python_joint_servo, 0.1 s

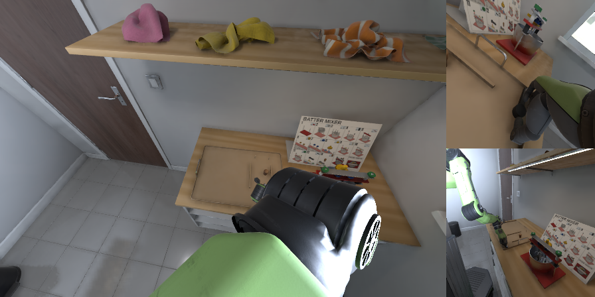R joints -33 27 99 -93 141, 117 -407 11, 0 0 -100, -66 -75 0, 23, tips 16 20 106, 17 74 107, 6 44 74, -10 40 66. Torso joints 878. Base. Head -41 53. Camera 106 -49 825, 46 -40 -80, -65 -76 0
arm.servo_j([-0.577, 0.474, 1.723, -1.623, 2.458])
arm.gripper.move(0.023)
arm.move_thumb(0.016, 0.020, 0.106)
arm.move_index(0.017, 0.074, 0.107)
arm.move_middle(0.006, 0.044, 0.074)
arm.move_ring(-0.010, 0.040, 0.066)
torso.move(0.878)
base.move(0.000, 0.000, 0.000)
head.move(-0.713, 0.919)

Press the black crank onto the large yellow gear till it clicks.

arm.servo_j([-0.576, 0.473, 1.721, -1.620, 2.456])
arm.gripper.move(0.019)
arm.move_thumb(0.017, 0.025, 0.107)
arm.move_index(0.017, 0.070, 0.108)
head.move(-0.711, 0.919)
